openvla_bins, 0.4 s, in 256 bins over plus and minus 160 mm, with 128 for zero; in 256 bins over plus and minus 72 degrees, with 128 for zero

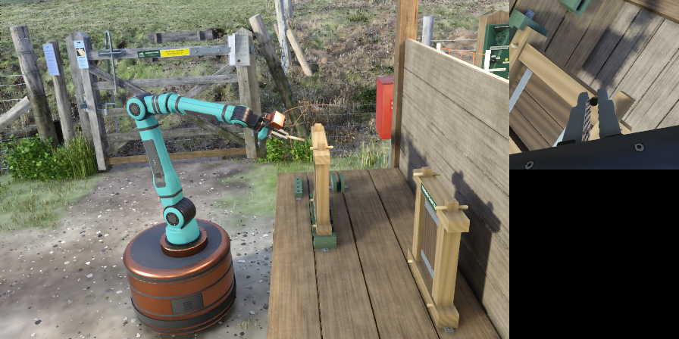R 140 -155 2036, 88 37 29, 25 -89 39, 11. Base. Camera 1011, -8 -92 -38

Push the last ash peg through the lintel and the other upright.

138 118 97 108 123 115 0 128 128 128
